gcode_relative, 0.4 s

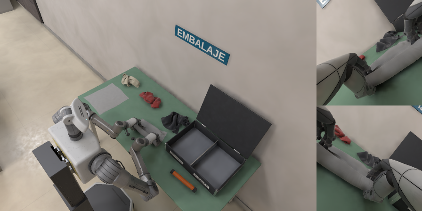R 580 -40 26, 34 2 -94, 94 5 34, 32, tips 15 28 134, 25 75 136, 7 77 136, -12 70 132. L 570 152 26, 34 2 -94, -94 -6 -34, 33, tips 14 -25 134, 25 -74 136, 7 -74 136, -11 -67 132. Base. Camera -128 -791 1603, 47 47 -75, 73 -69 2

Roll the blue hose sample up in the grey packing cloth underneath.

T1 G91 G1 X5.3 Y-1.0 Z2.1 A-0.6 B12.7 C-0.1 S16.4
T2 G91 G1 X4.1 Y0.0 Z0.9 A-0.6 B12.8 C0.0 S17.8
